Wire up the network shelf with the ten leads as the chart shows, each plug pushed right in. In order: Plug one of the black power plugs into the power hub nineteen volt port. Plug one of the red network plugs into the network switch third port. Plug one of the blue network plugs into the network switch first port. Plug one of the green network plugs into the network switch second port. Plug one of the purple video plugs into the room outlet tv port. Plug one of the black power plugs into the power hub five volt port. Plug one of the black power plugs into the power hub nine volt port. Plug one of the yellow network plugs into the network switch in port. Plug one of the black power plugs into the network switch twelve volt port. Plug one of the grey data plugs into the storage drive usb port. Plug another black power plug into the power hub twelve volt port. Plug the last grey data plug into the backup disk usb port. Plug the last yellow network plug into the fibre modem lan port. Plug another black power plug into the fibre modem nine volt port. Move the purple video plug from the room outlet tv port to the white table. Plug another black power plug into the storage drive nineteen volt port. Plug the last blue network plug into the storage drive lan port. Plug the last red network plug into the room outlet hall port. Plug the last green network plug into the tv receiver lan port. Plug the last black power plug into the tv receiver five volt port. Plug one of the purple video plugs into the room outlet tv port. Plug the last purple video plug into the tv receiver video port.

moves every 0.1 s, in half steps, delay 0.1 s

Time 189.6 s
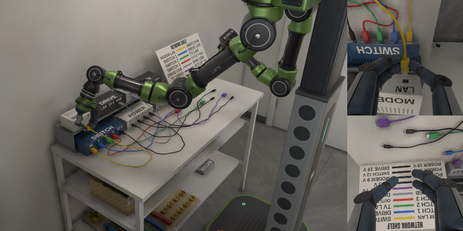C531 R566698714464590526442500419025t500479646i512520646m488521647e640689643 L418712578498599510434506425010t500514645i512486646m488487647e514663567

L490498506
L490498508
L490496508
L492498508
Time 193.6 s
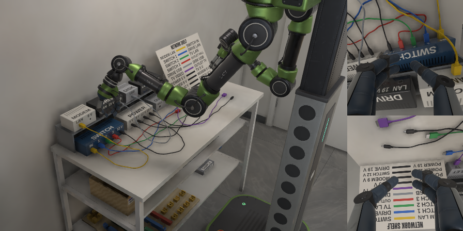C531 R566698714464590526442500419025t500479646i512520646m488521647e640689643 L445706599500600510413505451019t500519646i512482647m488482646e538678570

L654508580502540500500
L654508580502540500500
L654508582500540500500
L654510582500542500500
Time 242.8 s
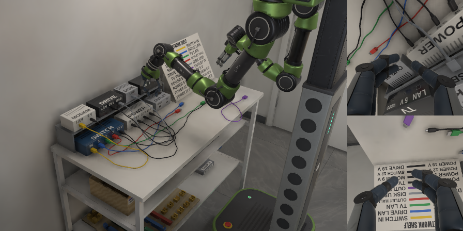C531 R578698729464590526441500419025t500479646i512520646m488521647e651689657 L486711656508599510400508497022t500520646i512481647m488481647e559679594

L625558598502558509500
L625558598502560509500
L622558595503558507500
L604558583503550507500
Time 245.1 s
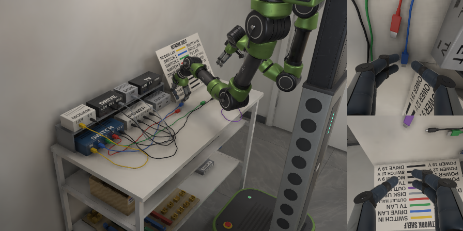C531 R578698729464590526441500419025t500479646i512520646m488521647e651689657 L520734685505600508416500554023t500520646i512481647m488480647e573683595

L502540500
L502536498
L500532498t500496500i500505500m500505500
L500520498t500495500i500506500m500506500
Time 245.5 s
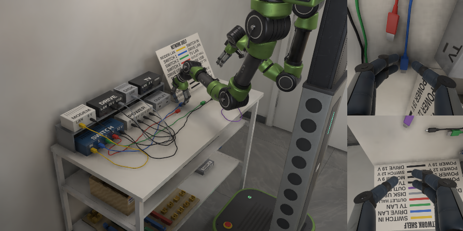C531 R578698729464590526441500419025t500479646i512520646m488521647e651689657 L520740686505600507417500555023t500521646i512480647m488480647e573683596

Lt500495500i500506500m500506500
Lt500495500i500505500m500506500
Lt500495500i500506500m500506500
Lt500500499m500501499
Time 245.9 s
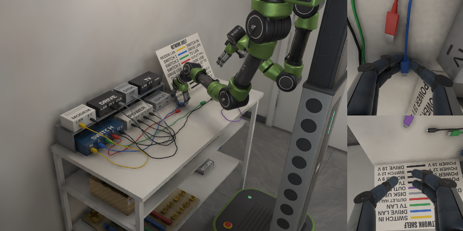C531 R578698728464590526441500419025t500479646i512520646m488521647e651689657 L520741686504600506417500555013t500516646i512485647m488485647e573682596

Lt500498499i500501499m500504498
Lt500491496i500506497m500509496
Lt500483493i500511496m500514495
Lt500480491i500514495m500517493
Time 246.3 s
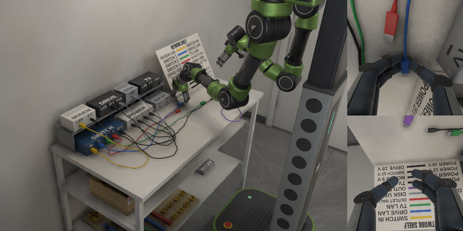C531 R578698729464590526441500419025t500479646i512520646m488521647e651689657 L520741686504600507417500555010t500514645i512488646m488487647e573682596

L503502497
L505488495500496500500
L511474486500492500500
L528456457500484500500
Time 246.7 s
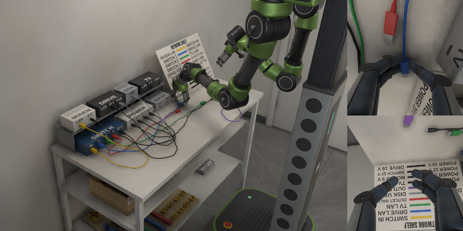C531 R578698729464590526441500419025t500479646i512520646m488521647e651689657 L520741686504600506416500555008t500513645i512488646m488487647e573683596

L548448423500476500500
L569452388500470500500
L580462366500466500500
L577470349500462500500
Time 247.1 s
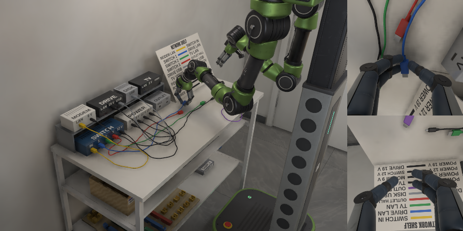C531 R578698729464590526441500419025t500479646i512520646m488521647e651689657 L527734674503600507410500544008t500513645i512488646m488487647e581687582

L571478342500458500500
L558486335498452500500
L545492330498448500500
L531496327498442500500
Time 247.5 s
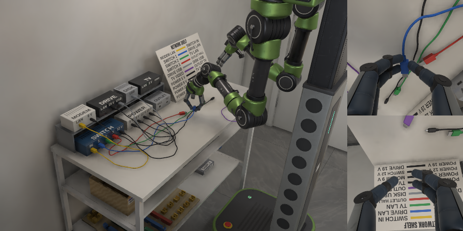C531 R578698729464590526441500419025t500479646i512520646m488521647e651689657 L538731650501600508402499522008t500513645i512488646m488487647e591688561

L518500324500440500500
L503502324500436500500
L487504325500432500500
L467502330502428500500
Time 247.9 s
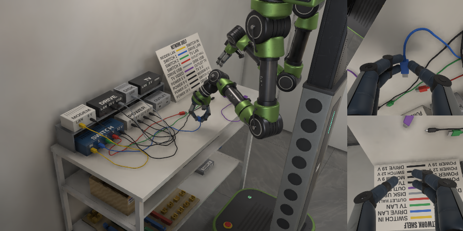C531 R578698729464590526441500419025t500479646i512520646m488521647e651689657 L541731626499600509400500494008t500513645i512488646m488487647e599686546

L447502336502426500500
L429498344503428503500
L413496351503430503500
L399492360503436505500
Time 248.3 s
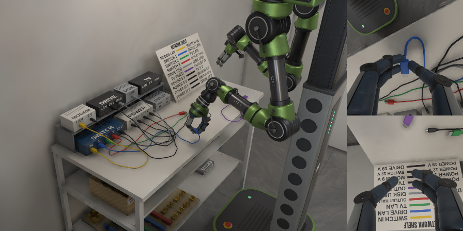C531 R578698728464590526441500419025t500479646i512520646m488521647e651689658 L534731601496599510410501457008t500513645i512488646m488487647e613682542

L383488373503440505500
L367482390501448504500
L356474412501456504500
L345466450500468502500
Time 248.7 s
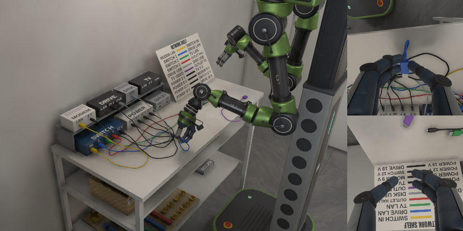C531 R578698729464590526441500419025t500479646i512520646m488521647e651689658 L515729579490599510431501428008t500513645i512488646m488487647e611686560

L340460490500480500500
L341454529498492498500
L345450557499498496500
L352448575499504496500
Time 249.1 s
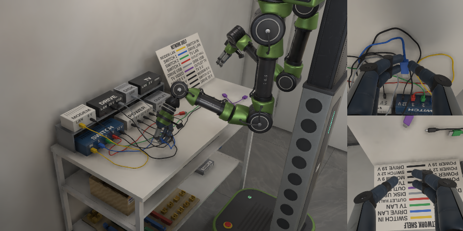C531 R577698728464590526441500419025t500479646i512520646m488521647e651689658 L490723577490599510439502421008t500513645i512488646m488487647e585689567

L354446582499506496500
L355446586501506496500
L358446584501506494500
L357448586501506494500
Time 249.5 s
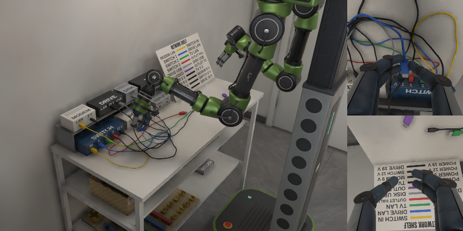C531 R577698728464590526441500419025t500479646i512520646m488521647e651689657 L467716589493599509437503422008t500513645i512488646m488487647e558683576

L362452583499506494500
L380472575
L406494563500504498500
L436510545
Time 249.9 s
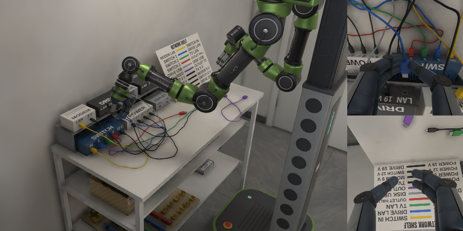C531 R577698728464590526441500419025t500479646i512520646m488521647e651689657 L446710602498600509435506424008t500513645i512488646m488487647e537671584

L458514529
hold
hold
hold
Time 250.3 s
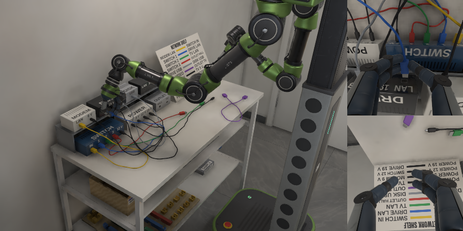C531 R578698728464590526441500419025t500479646i512520646m488521647e651689657 L439712607498600510434506425008t500513645i512488646m488487647e532667586

L500500500
hold
hold
L502498500
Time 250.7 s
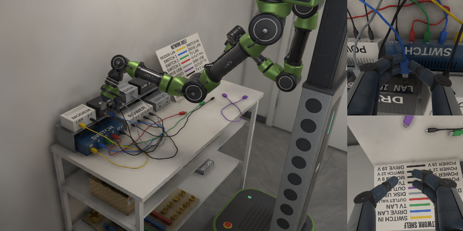C531 R578698728464590526441500419025t500479646i512520646m488521647e651689657 L438712607498599510434506425008t500513645i512488646m488487647e532667586

L499498504498506498500
L494498507497512495500
L492498508497514493500
L490498508
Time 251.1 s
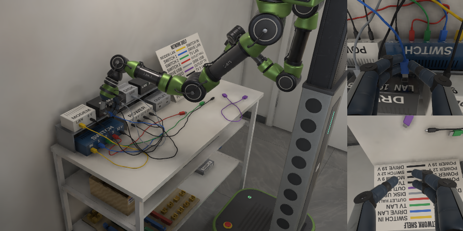C531 R578698728464590526441500419025t500479646i512520646m488521647e651689657 L437712608500600509431507428008t500513645i512488646m488487647e531666587

L490498508498504498500
L490498508
L490498508
L492498508
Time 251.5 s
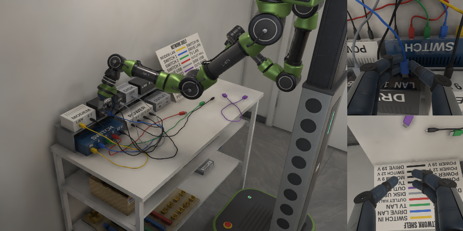C531 R577698728464590526441500419025t500479646i512520646m488521647e651689657 L436713609502600508430507429008t500513645i512488646m488487647e528664588

L490496508
L490498510
L488498509
L487498511
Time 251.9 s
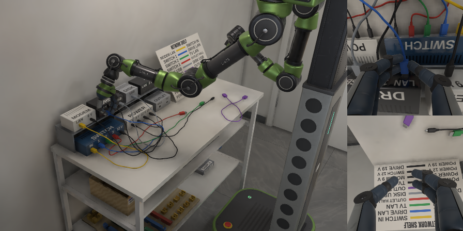C531 R578698728464590526441500419025t500479646i512520646m488521647e651689657 L434712610502600508430507429008t500512644i512488646m488487647e527663588

L487498511
L485496513
L482498514
L480498516
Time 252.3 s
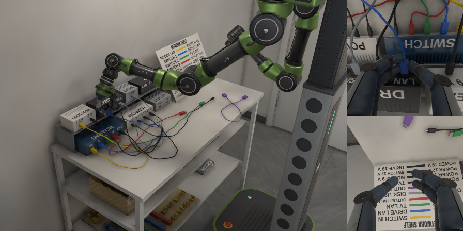C531 R578698728464590526441500419025t500479646i512520646m488521647e651689657 L433712611502600508430507429008t500512644i512488646m488487647e525660589

L480498514
L480498516
L477498519
L500502502500500500500
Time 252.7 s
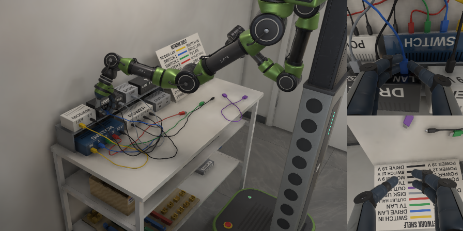C531 R578698728464590526442500419025t500479646i512520646m488521647e651689658 L433712611503600507430507429008t500512644i512487646m488486647e524659590

L500500500502500502500
hold
hold
hold
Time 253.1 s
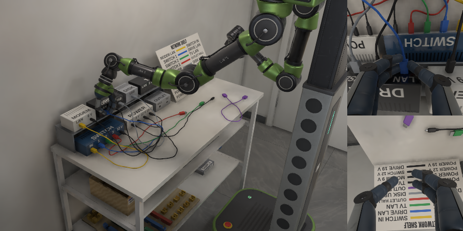C531 R577698729464590526441500419025t500479646i512520646m488521647e651689658 L433712611503600507430507429008t500511644i512487646m488486647e524660590

hold
L499498504501500504500
Lt500490495i500509496m500512495
L501498504t500501499i500500499m500502498
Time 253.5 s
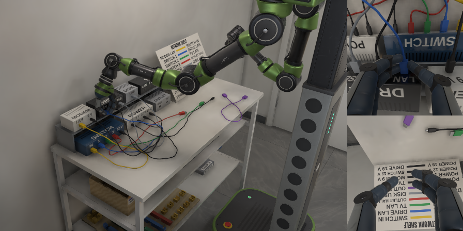C531 R578698728464590526441500419025t500479646i512520646m488521647e651689657 L433712611502600507430507429008t500512644i512488646m488486647e525661589

L502496502t500508501i500493500m500495499
L504486499502502500500t500509502i500492501m500494500
L515470497502506500500t500509502i500492501m500494500
L543456508502520500500t500504501m500497500
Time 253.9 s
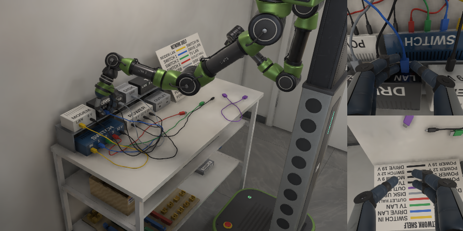C531 R577698729464590526441500419025t500479646i512520646m488521647e651689657 L433711611502600508429507430023t500521646i512480646m488481647e526661589

L574450525502534502500t500504500i500496500m500496500
L605462553502550502500
L626478576502560502500
L639492591502566502500
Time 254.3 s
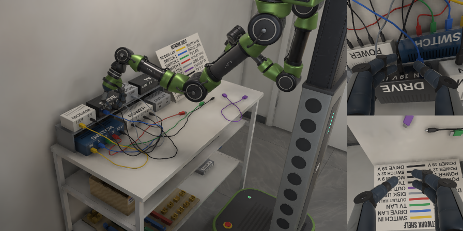C531 R578698728464590526441500419025t500479646i512520646m488521647e651689657 L446705618502600509415506448030t500525646i512477646m488477647e537670589

L644500598503568503500
L644504598503568503500
L644508598503570503500
L646512599504570501500
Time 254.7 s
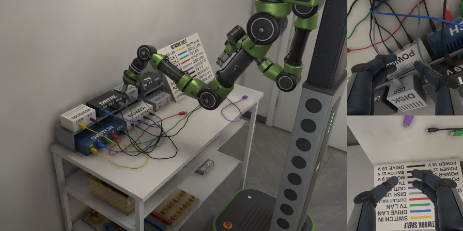C531 R578698729464590526441500419025t500479646i512520646m488521647e651689657 L468705633503600509402504482031t500525646i512477646m488477647e553679589

L646516599504570501500
L644518598504568501500
L644518598503568503500
L644518598503568503500
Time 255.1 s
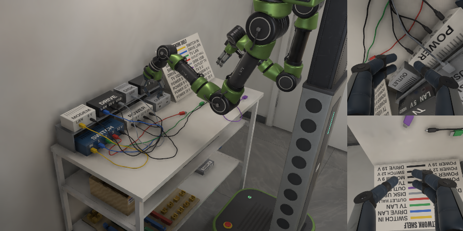C531 R578698729464590526441500419025t500479646i512520646m488521647e651689657 L488708647505600508401503515031t500525646i512477646m488477647e562682588

L644518598503570503500
L644518598504570501500
L642518596504568501500
L635516592504564501500
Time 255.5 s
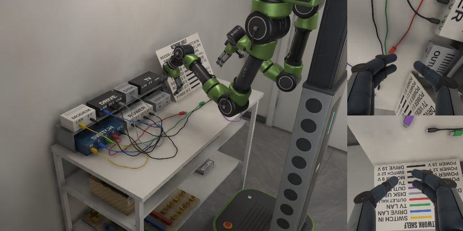C531 R578698729464590526441500419025t500479646i512520646m488521647e651689657 L510710663506600507414501550031t500525646i512477646m488477647e571685587

L623514583504558501500
L594512565504546501500
L568512544502532500500
L538508523502518500500
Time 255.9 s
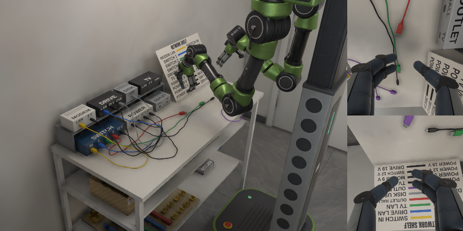C531 R578698729464590526441500419025t500479646i512520646m488521647e651689657 L529713677507600507434500575031t500525646i512477646m488477647e576685588

L518504510
hold
hold
hold
B500501500
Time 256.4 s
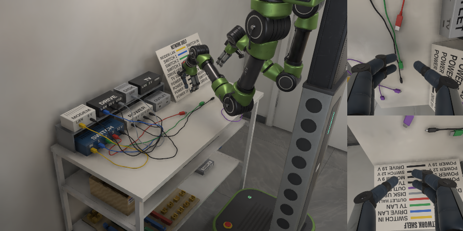C531 R578698729464590526441500419025t500479646i512520646m488521647e651689657 L531714678507600507437499577031t500525646i512477646m488477647e577685589

B500510501
B500525501
B500538500
B500544500
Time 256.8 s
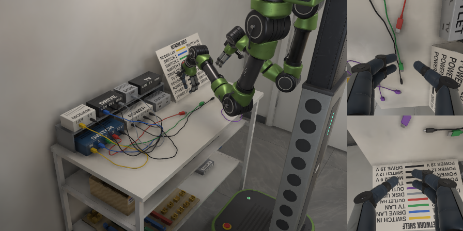C531 R576699726464590525442499419025t500479646i512520646m488521647e648689654 L529714676507600506436499577031t500525646i512477646m488477647e574685585

B500539500
B500525500
hold
hold
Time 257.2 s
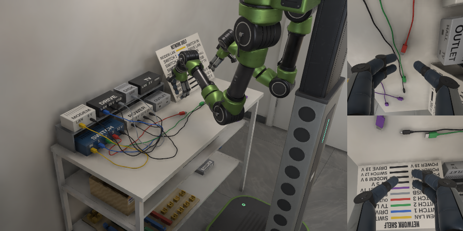C531 R564697710465590527442501419025t500479646i512520646m488521647e639689641 L517714660508599508436499577031t500525646i512477646m488477647e565685572

hold
hold
hold
hold
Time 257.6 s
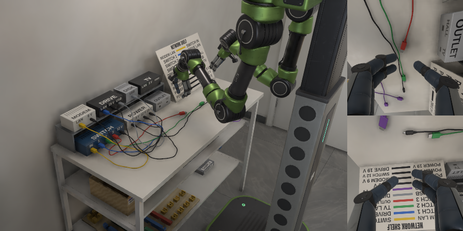C531 R566698713464590526441500419025t500479646i512520646m488521647e639689641 L520714663507600506436499577031t500525646i512477646m488477647e565685572

hold
hold
hold
hold
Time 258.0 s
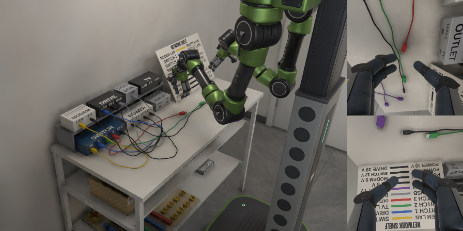C531 R565698712464590526442500419025t500479646i512520646m488521647e639689641 L519714662507600507436499577031t500525646i512477646m488477647e565685572

hold
hold
L500510498
L500526498
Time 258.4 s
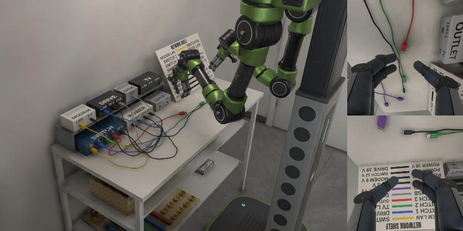C531 R566698712464590526442500419025t500479646i512520646m488521647e639689641 L519714662507600507436499577031t500525646i512477646m488477647e565685572

L500560500498500502500
L500586500
L500592498498502502500
L500580498
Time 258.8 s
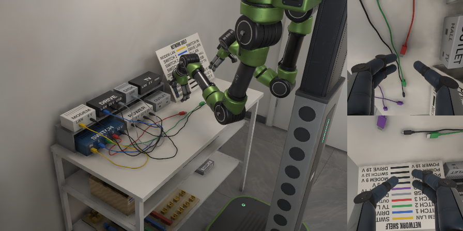C531 R566698712464590526442500419025t500479646i512520646m488521647e639689641 L519723662507600506436500577031t500525646i512477646m488477647e566686571

L500556498
L500536498
hold
L500508498
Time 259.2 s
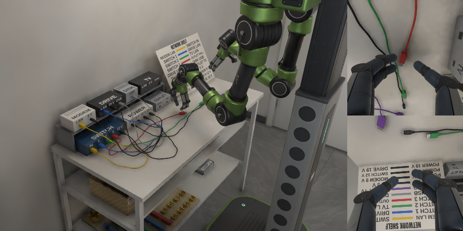C531 R566698712464590526442500419025t500479646i512520646m488521647e639689641 L519732662507600505437500578031t500525646i512477646m488477647e566686570

hold
hold
hold
L506512499
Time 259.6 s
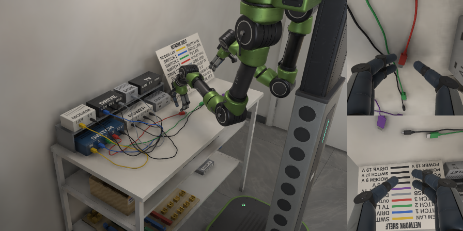C531 R566698712464590526442500419025t500479646i512520646m488521647e639689641 L519733662506600505437500578031t500525646i512477646m488477647e566686570

L510526500
L510538500
L508540502
L504538499
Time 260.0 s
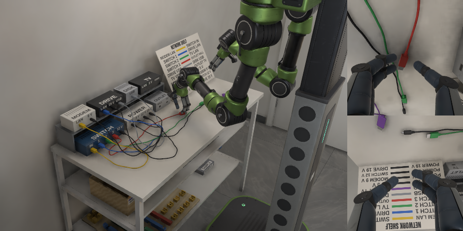C531 R566698712464590526442500419025t500479646i512520646m488521647e639689641 L520737663506600505437500578031t500525646i512477646m488477647e567686569

L502532498
hold
L500510498
hold
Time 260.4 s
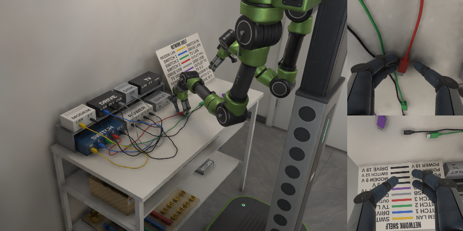C531 R566698712464590526442500419025t500479646i512520646m488521647e639689641 L520741663506600505437500578031t500525646i512476646m488477647e567686569

Lt500495500i500503501m500504500
Li500504501m500505500
Lt500494500m500505500
L500506498500500500500t500494500i500505500m500505500
